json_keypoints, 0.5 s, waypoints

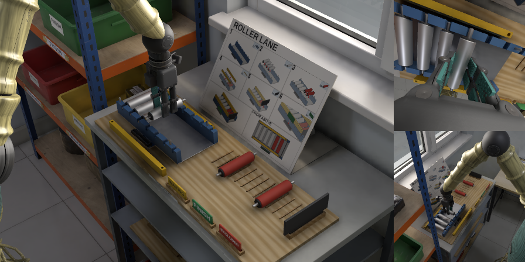R 655 -248 101, 0 0 -100, -28 -96 0, 29. Camera -384 -1183 1128, 61 48 -63, 59 -81 -5
{"arm": {"points": [654.7, -247.4, 221.3, 661.5, -224.2, 101.3, 647.8, -271.4, 101.4]}}

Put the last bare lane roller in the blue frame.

{"arm": {"points": [654.4, -248.7, 212.3, 660.4, -229.0, 92.3, 648.9, -268.4, 92.2]}}
